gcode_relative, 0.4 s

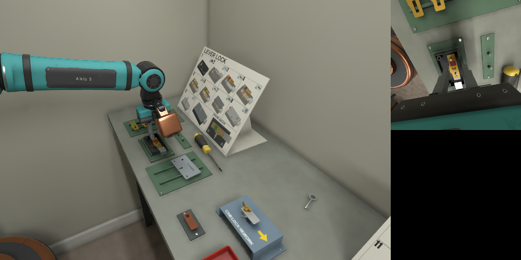R 711 -331 52, 0 0 -100, 88 -47 0, 32. Camera 189 -865 574, 68 47 -57, 56 -83 -2

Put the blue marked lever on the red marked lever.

G91 G1 X82.3 Y34.5 Z2.0
